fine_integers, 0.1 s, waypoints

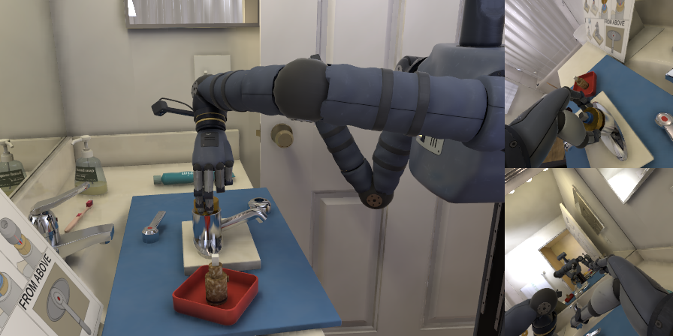R 494 -227 290, 62 78 -5, 75 -58 31, 96, tips 15 -12 123, 21 106 124, 4 106 125, -13 107 122, -28 104 102. L 563 26 116, -1 0 -100, 4 -100 0, 45, tips 16 -18 125, 23 -77 125, 6 -78 125, -10 -41 66, -22 -39 59. Base. Camera 493 870 453, -2 -95 -31, -100 3 -1
49387,-22713,28966,-16720,-11523,-18421,9600,1496,-1204,12306,2110,10566,12424,396,10634,12532,-1253,10669,12162,-2813,10437,10222,56310,2587,11551,31371,676,-118,4459,1581,-1796,12456,2330,-7719,12548,631,-7789,12518,-1026,-4059,6553,-2151,-3858,5904,0,0,0

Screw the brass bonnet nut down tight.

49352,-22652,28960,-16625,-11570,-18407,9600,1492,-1200,12307,2112,10562,12425,393,10631,12533,-1256,10666,12164,-2814,10435,10224,56317,2624,11536,31351,-1472,-61,2826,1571,-3177,12158,2336,-6818,12346,631,-6988,12317,-1026,-4058,6306,-2053,-3956,5707,63,-1,-2
